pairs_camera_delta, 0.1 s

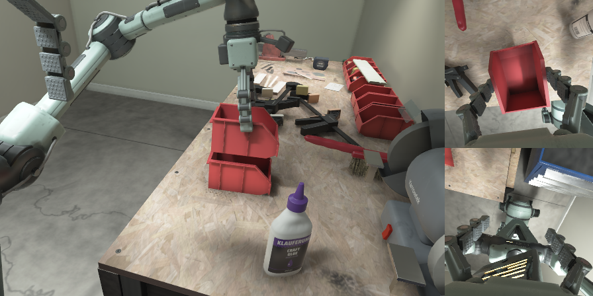R -187 -22 266, -6 86 50, -24 47 -85, 116. L 55 -63 632, 10 90 42, -15 43 -89, 103. Camera 1317, 6 -86 -50

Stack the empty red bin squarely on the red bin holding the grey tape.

R: position x=+0 y=+0 z=+0 | L: position x=-3 y=+4 z=-2 rotation rx=+2.8 ry=+0.4 rz=-0.3 grip=-6
